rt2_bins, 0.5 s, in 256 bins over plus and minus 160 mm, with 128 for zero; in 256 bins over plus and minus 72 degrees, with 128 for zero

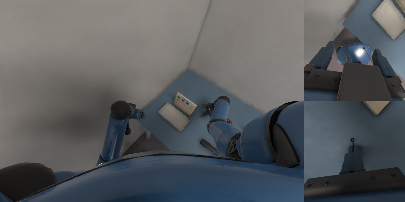R 420 -492 15, -1 22 -97, 100 3 0, 1. L 377 46 300, 30 -17 -94, -35 -94 6, 94. Base. Camera 95 -9 934, 49 -7 -87, -14 -99 0

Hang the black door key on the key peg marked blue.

0 128 128 145 128 128 128 255 128 128 128 128 128 128 0 128 128 128
